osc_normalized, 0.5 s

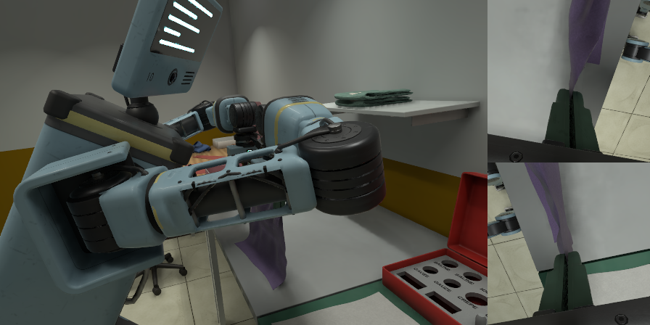R 403 -94 183, -2 1 -100, 100 -2 -2, 2. L 402 125 183, -1 1 -100, -100 2 1, 2. Base. Camera 149 -725 466, 26 94 -24, 95 -29 -10

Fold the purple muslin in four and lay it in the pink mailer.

[0.400, 0.005, -0.317, 0.013, -0.008, 0.000, 1.00, 0.405, -0.008, -0.311, 0.000, 0.000, 0.000, 1.00, 0.000, 0.000, 0.000]
